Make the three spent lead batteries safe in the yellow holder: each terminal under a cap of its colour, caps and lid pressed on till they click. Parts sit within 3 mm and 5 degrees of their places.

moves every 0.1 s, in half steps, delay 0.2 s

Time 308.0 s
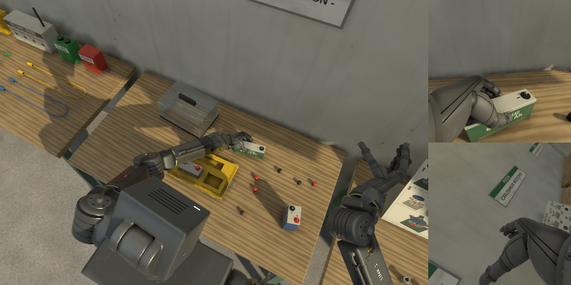C559 R598642333503487599600504498081t513490603i518589604m503590605r489590602l476588586e595695238 L540779411563575481468503405028t513482604i517441605m503441605r489442602l477427592e445724358

hold
Lm500510497
Lt502466486
L493486497500502500500t502467487i499519494m500509497
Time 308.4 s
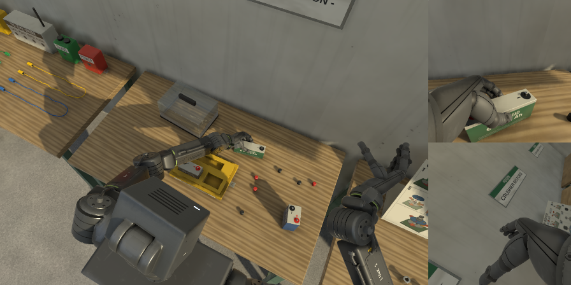C559 R598642333503487599600504498081t513490603i518589604m503590605r489590602l476588586e595695238 L540779411563575481468503405028t514482605i518441606m504441605r489442602l477426592e445724358

L488466496500504500500
L470444491502506499500t502468488i499518495
L442428480502508499500t503469488
L414428470502510499500
L392430465501512497500t502470489i499517495
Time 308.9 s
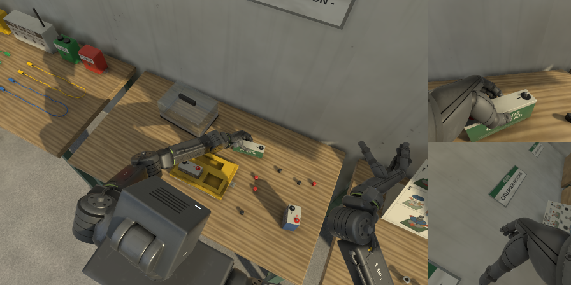C559 R598642334503487599600505498081t513490603i518589604m503590605r489590602l476588586e595695238 L539776411563575480467503406028t512482605i518441606m503441606r489441603l477426592e442724359

L382440461499512498500
L380450461499514498500t502471490i499516495m500508497r501505498
L379464459500514500500t503472490e370460498
L376474459500514500500e376454492
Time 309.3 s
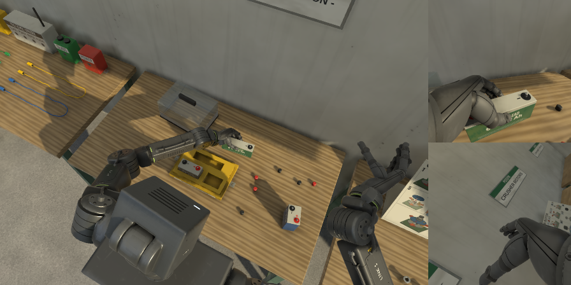C559 R597641333503487599600504498081t513490603i518589604m503590605r489590602l476588586e595695238 L524765406562575478462504408028t512482605i518441606m503441606r489441603l477426592e421723360

L383492459500512500500r500504499e390454488
L396512464499512498500e412460485
L423530473499510498500t503470489e443472489
L451538484499508498500e473484496
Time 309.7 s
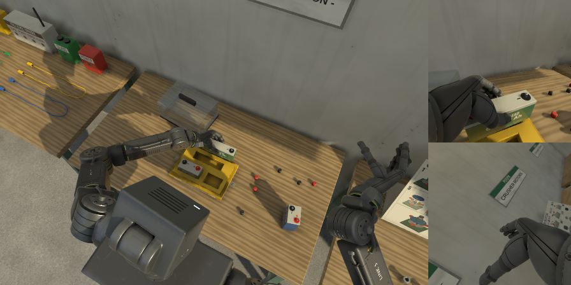C559 R598642333503487599600504498081t513490603i518589604m503590605r489590602l476588586e595695238 L505761400560576474455504411028t512482605i518441606m503441606r489442602l477426592e400717359

L476532492e493494500
L491518497e502498503
hold
hold
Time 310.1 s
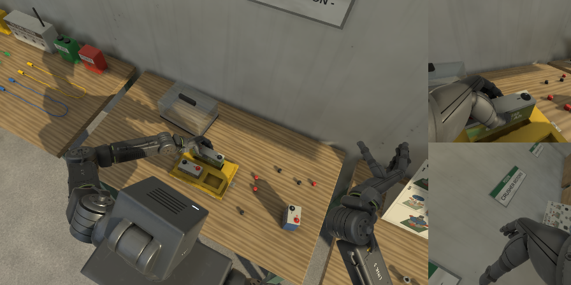C559 R597642333503487599600504498081t513490603i518589604m503590605r489590602l476588586e595695238 L495767397559575470451504413028t512482605i518441606m503441606r489441602l477426592e393714357

L498496497
hold
hold
hold
